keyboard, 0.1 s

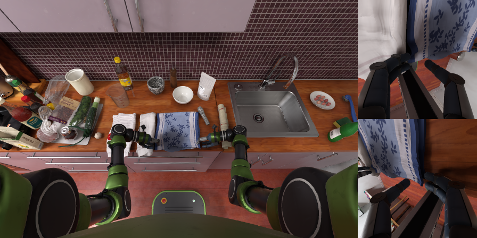R 139 907 343, -59 81 0, 81 59 0, 29, tips 0 -24 145, 12 22 146, -12 23 146. L -148 894 329, 44 90 0, 90 -44 0, 29, tips 0 24 145, 12 -22 147, -12 -23 147. Base. Head 0 60. Camera 1828, 0 87 50, 100 0 0

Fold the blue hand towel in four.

R> d4 r5 s1 x1 L> a5 r5
